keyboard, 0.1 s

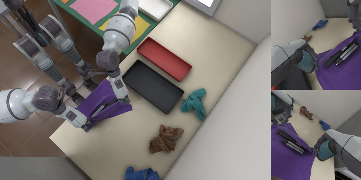R -267 967 178, 0 100 0, 77 0 -63, 0, tips 22 54 150, 30 66 153, 6 67 153. L -79 984 318, 1 100 -1, -55 1 84, 11, tips 21 -42 153, 30 -74 154, 6 -74 154. Base. Camera 1047, 0 94 34, 100 0 0

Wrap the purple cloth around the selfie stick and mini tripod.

L> d3 f1 s4 e2 z5 thumb 0 2 0 index 0 -1 0 middle 0 -1 0
